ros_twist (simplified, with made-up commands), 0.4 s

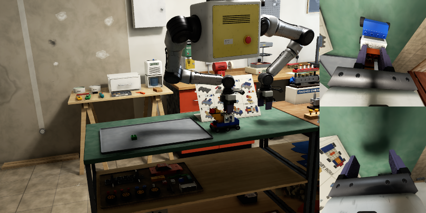R 141 -401 923, 0 0 -100, -98 18 0, 76. L 149 -133 939, 0 -1 -100, -98 18 0, 31. Camera -1247 892 1436, 89 -37 -26, -40 -92 -6

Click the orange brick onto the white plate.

right_twist: {linear: {x: 0.000, y: 0.000, z: 0.000}, angular: {x: 0.00, y: 0.00, z: 0.00}}
right_gripper: {position: 0.076}
left_twist: {linear: {x: -0.001, y: -0.002, z: 0.009}, angular: {x: 0.00, y: 0.00, z: 0.00}}
left_gripper: {position: 0.000}
